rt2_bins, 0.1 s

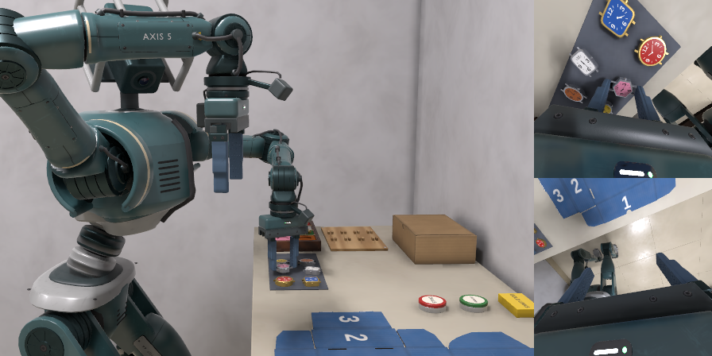R 306 -326 1114, 0 0 -100, 0 -100 0, 110. L 347 132 829, 0 0 -100, -86 -52 0, 44. Base. Camera 463 -1136 1246, -12 98 -16, 99 12 -1

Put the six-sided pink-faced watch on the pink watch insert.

0 128 128 128 128 128 128 0 126 141 135 128 128 122 157 128 128 128
